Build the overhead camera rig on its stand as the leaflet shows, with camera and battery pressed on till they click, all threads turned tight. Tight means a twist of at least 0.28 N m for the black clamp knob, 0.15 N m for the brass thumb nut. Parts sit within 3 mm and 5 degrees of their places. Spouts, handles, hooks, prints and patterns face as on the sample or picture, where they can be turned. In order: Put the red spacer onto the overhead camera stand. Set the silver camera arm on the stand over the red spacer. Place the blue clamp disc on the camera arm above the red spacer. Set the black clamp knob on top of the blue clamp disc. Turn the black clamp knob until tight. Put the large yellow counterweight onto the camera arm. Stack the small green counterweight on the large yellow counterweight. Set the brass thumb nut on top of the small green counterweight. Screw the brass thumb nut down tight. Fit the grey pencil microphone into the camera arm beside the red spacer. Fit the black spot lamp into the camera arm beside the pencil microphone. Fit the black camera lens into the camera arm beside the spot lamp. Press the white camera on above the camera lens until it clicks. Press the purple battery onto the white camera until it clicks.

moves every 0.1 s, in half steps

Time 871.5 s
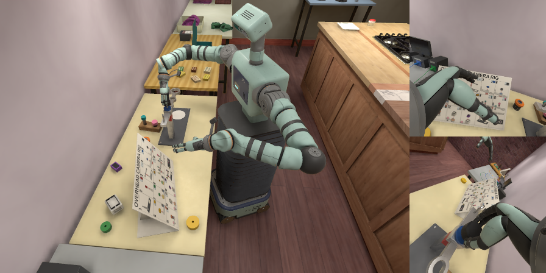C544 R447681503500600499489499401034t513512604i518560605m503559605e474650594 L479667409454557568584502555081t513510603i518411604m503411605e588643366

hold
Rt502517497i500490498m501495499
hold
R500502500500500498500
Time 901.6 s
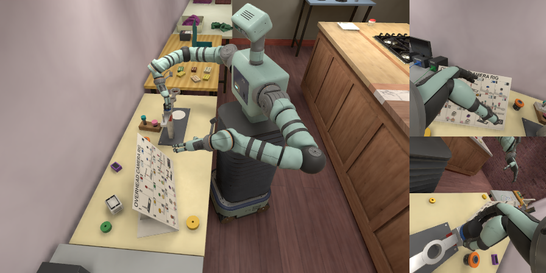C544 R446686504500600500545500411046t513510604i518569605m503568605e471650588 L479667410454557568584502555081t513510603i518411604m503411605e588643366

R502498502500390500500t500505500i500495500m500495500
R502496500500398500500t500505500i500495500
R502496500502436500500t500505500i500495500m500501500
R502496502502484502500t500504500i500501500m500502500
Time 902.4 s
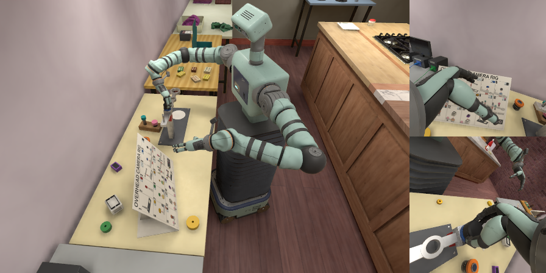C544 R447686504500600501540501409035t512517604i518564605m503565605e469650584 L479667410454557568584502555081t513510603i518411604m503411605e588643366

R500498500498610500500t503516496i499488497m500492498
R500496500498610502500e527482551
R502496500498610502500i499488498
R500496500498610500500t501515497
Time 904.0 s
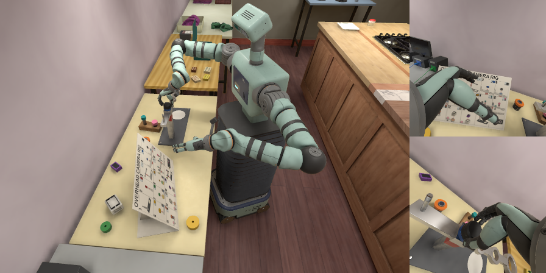C544 R446686503499600500404499527046t514510605i519568605m503569605e463632571 L479667409454557568584502555081t513510603i518411604m503411605e588643366

R504500501500454498500t499499500
R504500501500414498500
R503498506500394500500
R503496508498390500500t500501500
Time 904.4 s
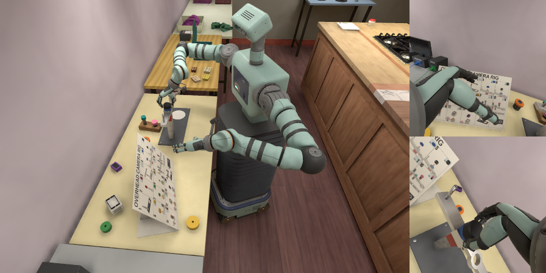C544 R447686503501600501407502464047t513509605i518569605m503569605e468642584 L479667409454557568584502555081t513510603i518411604m503411605e588643366

R503496506498390500500
R502496502498390502500
R500496502498390500500e520520528
R500496502498390500500
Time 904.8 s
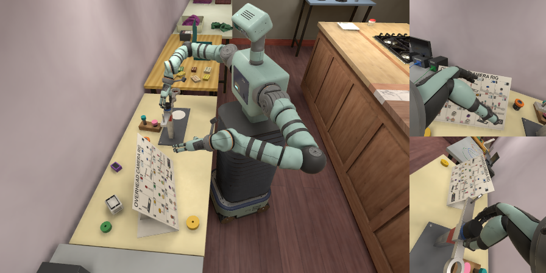C544 R447686504500600502464502407046t513510605i518569605m503569605e474646595 L479667409454557568584502555081t513510603i518411604m503411605e588643366

R500496502496390501500
R500496502498390498500
R500498502500390498500
R500496502498390500500t500503500i500497500m500497500
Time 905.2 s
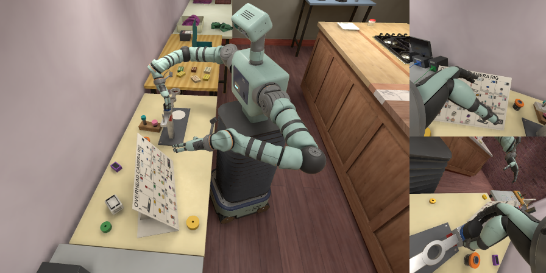C544 R447686504501600500545500411046t513510605i518569605m503569605e471650587 L479667410454557568584502555081t513510603i518411604m503411605e588643366

R502496502498390500500t500505500i500495500m500495500
R502496502500398502500i500495500
R500496502502436502500t500505500i500495500m500495500
R502498502502486502500t500504500i500499500m501500500
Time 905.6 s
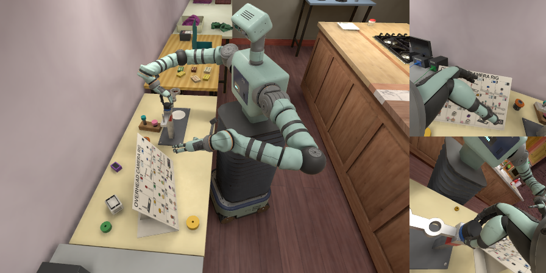C544 R446686503500600500587499451037t513514605i518564606m503564605e465649573 L479667409454557568584502555081t513510603i518411604m503411605e588643366

R503498504502544502500t499500500i500499500m501500500
R503498506500588500500t500507499i500496499m500499500
R503498504500606500500t501513497i500491498m500495499
R502498502500610500500t503517497i499489498m500494499
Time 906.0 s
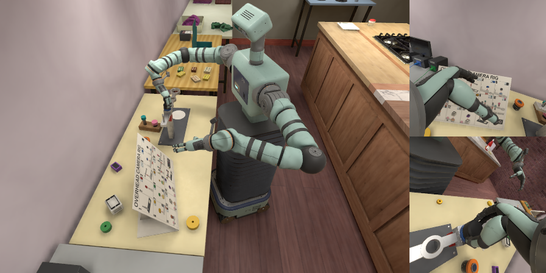C544 R447686504500600501541501409035t512516604i518564605m503565605e469650584 L479667410454557568584502555081t513510603i518411604m503411605e588643366

R502498500498610500500t503515497m500493498
R502496500498610502500t503515497i499488498m500492498
R500496500498610500500e516474532
R500496500498610500500
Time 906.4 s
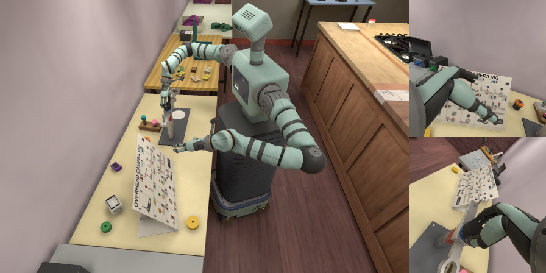C544 R447686503501600501460501408034t514516604i518563605m503563605e474645595 L479667409454557568584502555081t513510603i518411604m503411605e588643366

R500496500498610500500
R500496500500610502500
R500496502500610502500
R500496502498612500500t500512497i499491498m500496499
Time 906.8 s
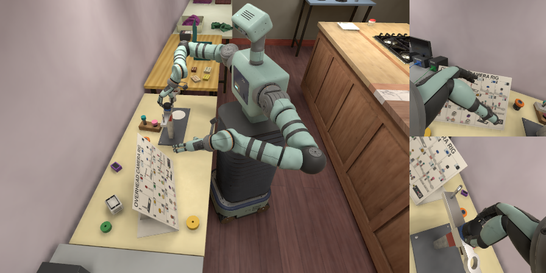C544 R447686503501600500405501469034t514516605i518563605m503563605e470642588 L479667409454557568584502555081t513510603i518411604m503411605e588643366

R500496502498610500500t500504500i500497500m500499500
R500496502500602502500t500499500i500501500m500501500
R500494502502564502500i500502500m500502500
Rt501499500i500503500m500502500
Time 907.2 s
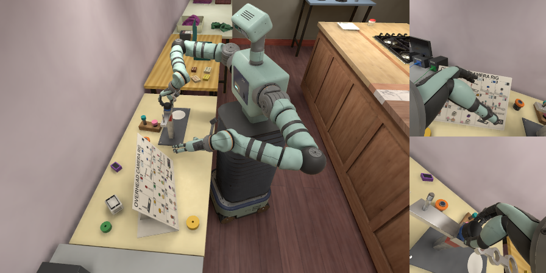C544 R446686503499600500404499527039t513513605i518564605m503565605e464633571 L479667409454557568584502555081t513510603i518411604m503411605e588643366

R501496504500504500500t501499500i500503500m500503500
R501498506t500496500i500504500m500504500
Rm500503500
Rt499497500
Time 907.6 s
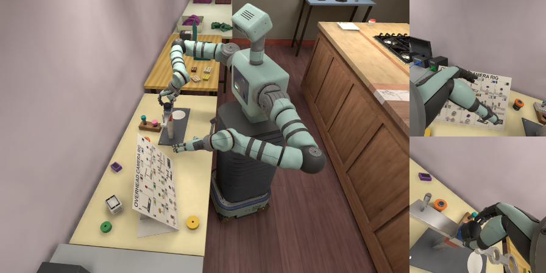C544 R446686503499600500404499528046t514510605i518568605m503568605e463632571 L479667409454557568584502555081t513510603i518411604m503411605e588643366

Rt499499500
R502498500
hold
R502498502
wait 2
